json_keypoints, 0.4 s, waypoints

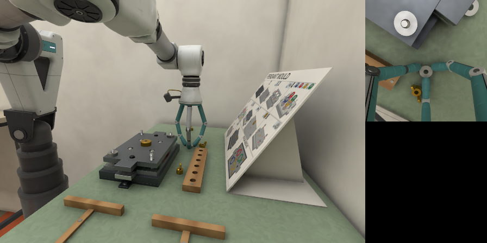R 581 -78 831, 1 0 -100, 19 98 0, 21, tips 0 -17 199, 15 8 199, -14 8 199. Base. Camera 518 -678 1066, 6 97 -24, 100 -6 2
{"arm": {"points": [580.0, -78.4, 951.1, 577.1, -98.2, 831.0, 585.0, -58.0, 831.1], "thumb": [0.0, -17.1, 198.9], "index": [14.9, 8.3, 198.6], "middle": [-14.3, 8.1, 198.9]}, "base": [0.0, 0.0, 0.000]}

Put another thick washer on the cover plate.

{"arm": {"points": [580.0, -78.2, 955.7, 578.7, -89.6, 835.7, 583.1, -67.3, 835.7], "thumb": [0.0, -1.1, 193.9], "index": [-4.1, -2.7, 191.6], "middle": [5.7, -3.9, 190.9]}, "base": [0.0, -0.1, 0.000]}
